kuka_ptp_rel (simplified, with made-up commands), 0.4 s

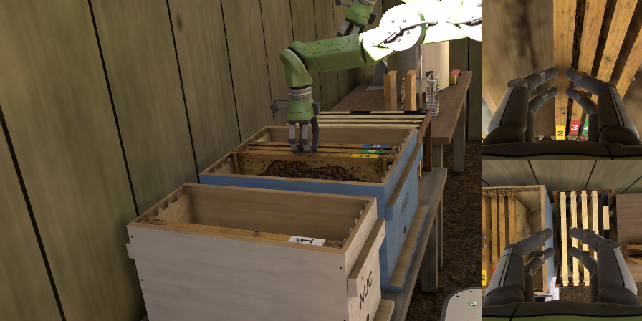R joints 13 -30 86 68 46 -117 119, 549 -276 1045, 50 0 -87, -1 -100 0, 25, tips 18 -21 147, 18 21 147, -18 21 147, -18 -21 147. L joints -13 8 64 12 31 -101 134, 565 87 824, 0 1 -100, 0 -100 -1, 11, tips 19 13 144, 18 -14 145, -18 -14 145, -18 16 146. Torso joints 742. Base. Camera 73 1298 1276, 47 -82 -33, -88 -46 -13

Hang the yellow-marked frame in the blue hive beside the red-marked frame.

R: PTP_REL {A1 -0.01, A2 0.20, A3 -0.07, A4 -0.19, A5 -0.02, A6 0.03, A7 -0.02}
R: GRIP(25.1)
L: PTP_REL {A1 -0.02, A2 1.38, A3 -3.36, A4 -0.12, A5 -1.23, A6 2.77, A7 -1.20}
L: GRIP(0.0)
